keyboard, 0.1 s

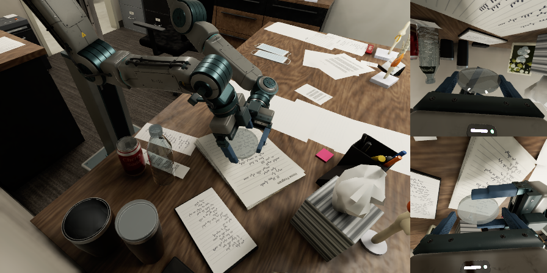R 106 423 398, 42 91 0, 42 -20 89, 107. L 107 430 403, -42 20 -89, 90 0 -43, 91. Camera 566, 2 72 70, 100 -2 0

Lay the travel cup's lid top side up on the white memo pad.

R> x37 L> x21
